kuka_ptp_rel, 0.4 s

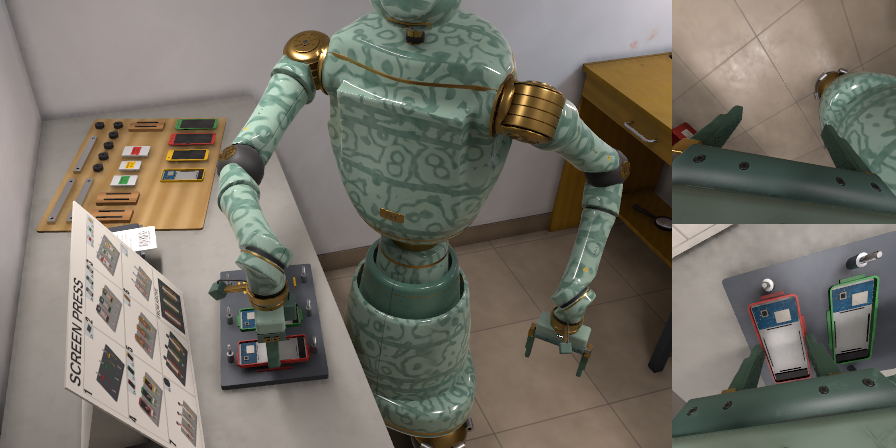R joints 79 2 -67 56 99 -117 140, 592 -29 841, -1 0 -100, -80 -60 0, 57. L joints -41 27 6 98 43 -55 13, 84 407 528, 1 0 -100, 0 -100 0, 110. Torso joints 265. Base. Camera 1240 459 1744, -69 -38 -61, -48 87 0

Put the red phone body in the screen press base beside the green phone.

R: PTP_REL {A1 -0.55, A2 0.03, A3 -0.16, A4 -0.04, A5 -0.98, A6 0.81, A7 -0.75}
R: GRIP(53.2)
